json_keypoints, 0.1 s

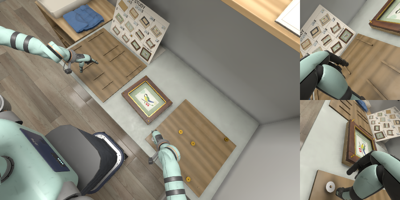R 427 -248 74, 0 0 -100, 51 86 0, 19, tips 13 17 105, 13 62 105, 5 37 63. L 449 287 160, 0 0 -100, -98 18 0, 60, tips 13 10 103, 13 -89 104, 5 -36 62. Base. Camera 306 -232 871, 31 18 -93, 68 -73 8
{"right": {"points": [426.1, -247.6, 194.4, 416.5, -264.8, 74.4, 436.7, -230.9, 74.4], "thumb": [12.8, 17.2, 104.6], "index": [13.1, 61.9, 105.0], "middle": [5.2, 36.6, 62.8]}, "left": {"points": [448.6, 287.6, 279.9, 409.2, 294.5, 159.9, 488.4, 280.4, 160.0], "thumb": [12.9, 10.2, 103.4], "index": [13.1, -89.4, 103.7], "middle": [5.4, -36.3, 62.4]}, "base": [0.0, 0.0, 0.000]}

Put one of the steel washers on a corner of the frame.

{"right": {"points": [425.2, -248.9, 192.9, 415.2, -266.0, 72.9, 435.3, -232.2, 72.8], "thumb": [12.5, 17.1, 104.4], "index": [13.1, 62.0, 105.0], "middle": [5.2, 36.7, 62.9]}, "left": {"points": [449.5, 287.4, 279.7, 409.8, 294.4, 159.7, 489.1, 280.3, 159.7], "thumb": [13.6, 10.0, 103.6], "index": [13.1, -89.3, 103.5], "middle": [5.4, -36.3, 62.9]}}
